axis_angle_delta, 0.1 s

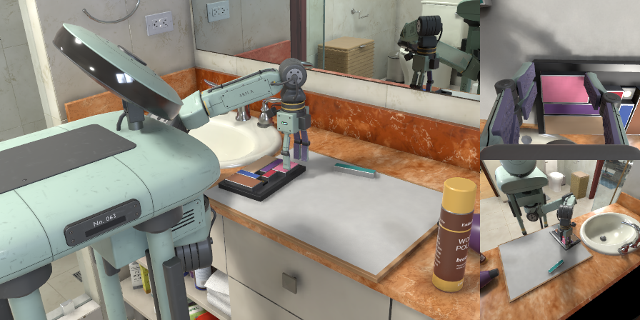R 677 100 62, 0 0 -100, -98 -19 0, 61. Base. Camera -269 -825 673, 57 71 -42, 76 -65 -6

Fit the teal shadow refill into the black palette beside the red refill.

position: 3.0 -3.0 0.6; rotation: -0.01 0.00 1.00 1.5; gripper: 3.3
base: 0.0 0.0 0.0
